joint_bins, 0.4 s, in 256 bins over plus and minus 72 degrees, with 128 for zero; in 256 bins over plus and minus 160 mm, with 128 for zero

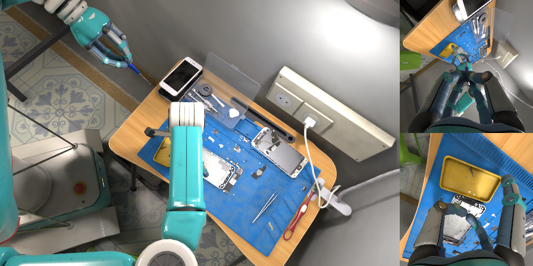R joints 105 45 -80 95 88 -81 52, 542 -100 36, -1 0 -100, 93 37 -1, 2, tips 0 -7 111, 79 0 120, 0 8 111, -86 0 117. L joints 80 47 -24 144 -116 98 141, 452 88 231, 50 -51 -70, 67 74 -5, 4, tips 0 8 123, 9 0 123, 0 -9 123, -10 0 124. Torso joints 43. Base. Camera 474 -329 785, 15 33 -93, 95 -30 5

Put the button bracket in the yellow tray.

129 124 128 133 127 127 111 1 128 128 128 128 128 128 128 128 128 128 128 128 128 128 128 128 128 128 128 0 128 128 128 128 128 128 128 128 128 128 128 128 128 128 128 128
